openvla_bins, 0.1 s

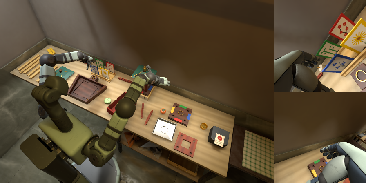R 157 -61 1121, -6 16 98, 100 -3 7, 81, tips 13 -10 103, 18 89 104, 3 90 105, -11 90 102. L -416 -231 1443, -23 54 81, -32 74 -59, 81, tips 13 10 103, 18 -89 104, 3 -89 105, -11 -90 102. Base. Camera 1204, 3 -61 -79

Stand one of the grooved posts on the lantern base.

128 128 128 128 128 128 255 128 128 128 128 128 128 128 128 128 128 128 128 128 128 128 128 128 128 255 128 128 128 128 128 128 128 128 128 128 128 128 125 147 125
